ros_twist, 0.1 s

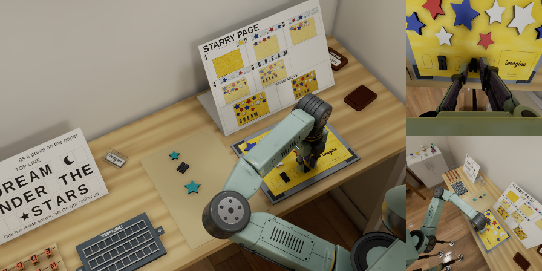R 583 -188 889, 0 -4 -100, -13 -99 4, 24. Base. Camera 112 531 2147, 48 -36 -80, -65 -76 -5

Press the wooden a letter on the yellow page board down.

twist: {linear: {x: -0.001, y: -0.029, z: -0.022}, angular: {x: -0.19, y: 0.06, z: -0.02}}
gripper: {position: 0.024}
cmd_vel: {linear: {x: 0.000, y: 0.000}, angular: {z: 0.00}}
